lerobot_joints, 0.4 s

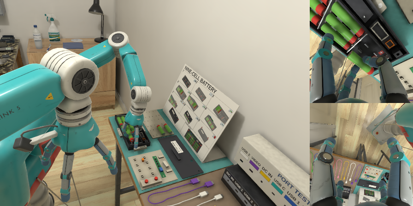R joints 151 75 -105 105 138 -100 -33, 345 -238 329, 0 0 -100, 0 100 0, 126, tips 0 -73 123, 72 0 123, 0 72 123, -72 0 123. L joints 117 63 -111 115 -61 63 87, 397 203 46, -14 -7 -99, 88 45 -16, 13, tips 0 13 123, 76 0 122, 0 -14 123, -77 0 122. Torso joints 305. Base. Camera 484 -544 699, 1 85 -53, 99 6 11
{"right_j1.pos": 151.0, "right_j2.pos": 75.0, "right_j3.pos": -104.5, "right_j4.pos": 105.4, "right_j5.pos": 138.5, "right_j6.pos": -99.5, "right_j7.pos": -33.5, "right_grip.pos": 100, "right_thumb_x.pos": 0.0, "right_thumb_y.pos": -72.6, "right_thumb_z.pos": 123.2, "right_index_x.pos": 72.4, "right_index_y.pos": 0.0, "right_index_z.pos": 123.3, "right_middle_x.pos": 0.0, "right_middle_y.pos": 72.4, "right_middle_z.pos": 123.3, "right_ring_x.pos": -72.4, "right_ring_y.pos": 0.0, "right_ring_z.pos": 123.3, "left_j1.pos": 116.7, "left_j2.pos": 63.3, "left_j3.pos": -111.4, "left_j4.pos": 115.4, "left_j5.pos": -61.1, "left_j6.pos": 63.4, "left_j7.pos": 86.8, "left_grip.pos": 11, "left_thumb_x.pos": 0.0, "left_thumb_y.pos": 12.7, "left_thumb_z.pos": 122.9, "left_index_x.pos": 75.7, "left_index_y.pos": 0.0, "left_index_z.pos": 122.0, "left_middle_x.pos": 0.0, "left_middle_y.pos": -14.1, "left_middle_z.pos": 123.0, "left_ring_x.pos": -76.7, "left_ring_y.pos": 0.0, "left_ring_z.pos": 121.7, "t1.pos": 304.8, "forward.pos": 0.0, "left.pos": 0.0, "turn_left.pos": 0.0}

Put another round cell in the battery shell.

{"right_j1.pos": 151.0, "right_j2.pos": 75.0, "right_j3.pos": -104.5, "right_j4.pos": 105.5, "right_j5.pos": 138.5, "right_j6.pos": -99.5, "right_j7.pos": -33.4, "right_grip.pos": 100, "right_thumb_x.pos": 0.0, "right_thumb_y.pos": -72.5, "right_thumb_z.pos": 123.2, "right_index_x.pos": 72.3, "right_index_y.pos": 0.0, "right_index_z.pos": 123.3, "right_middle_x.pos": 0.0, "right_middle_y.pos": 72.3, "right_middle_z.pos": 123.3, "right_ring_x.pos": -72.3, "right_ring_y.pos": 0.0, "right_ring_z.pos": 123.3, "left_j1.pos": 115.3, "left_j2.pos": 62.2, "left_j3.pos": -111.8, "left_j4.pos": 115.0, "left_j5.pos": -62.3, "left_j6.pos": 62.1, "left_j7.pos": 87.1, "left_grip.pos": 0, "left_thumb_x.pos": 0.0, "left_thumb_y.pos": 4.9, "left_thumb_z.pos": 119.0, "left_index_x.pos": 75.8, "left_index_y.pos": 0.0, "left_index_z.pos": 121.7, "left_middle_x.pos": 0.0, "left_middle_y.pos": -2.3, "left_middle_z.pos": 116.9, "left_ring_x.pos": -76.4, "left_ring_y.pos": 0.0, "left_ring_z.pos": 121.8, "t1.pos": 304.8, "forward.pos": 0.0, "left.pos": 0.0, "turn_left.pos": 0.0}
